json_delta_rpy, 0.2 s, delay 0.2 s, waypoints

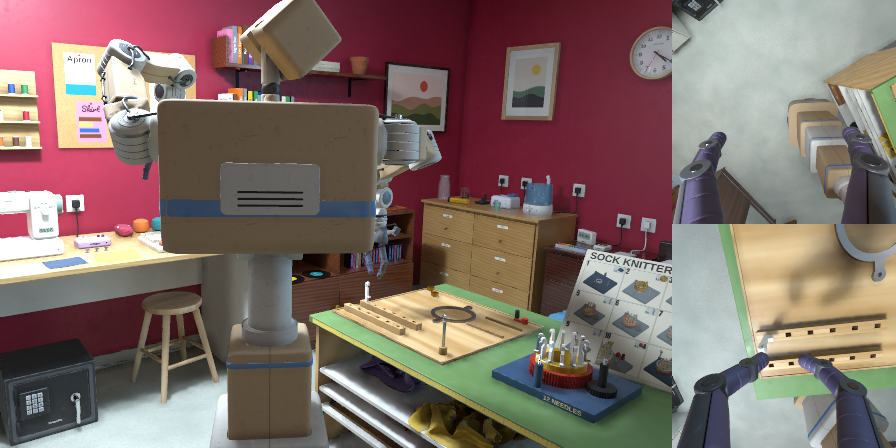R 452 -328 913, -1 1 -100, -93 -37 1, 32, tips 0 -25 146, 0 24 147. L 454 280 1206, 0 0 -100, 0 -100 0, 126, tips 0 75 146, 0 -74 147. Base. Camera -1189 4 1380, 97 -12 -19, -12 -99 2

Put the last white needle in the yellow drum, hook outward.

{"right": {"position": {"x": 24.9, "y": 15.1, "z": -12.7}, "rotation": {"roll": -0.4, "pitch": -0.5, "yaw": 7.0}, "grip": 0.25, "thumb": {"thumb_x": 0.0, "thumb_y": 0.2, "thumb_z": 0.0}, "index": {"index_x": 0.0, "index_y": -0.2, "index_z": 0.0}}, "left": {"position": {"x": 0.1, "y": 1.1, "z": -0.2}, "rotation": {"roll": -0.1, "pitch": 0.0, "yaw": 0.0}}, "base": {"forward": 0.3, "left": 0.2, "turn_left": 0.0}}
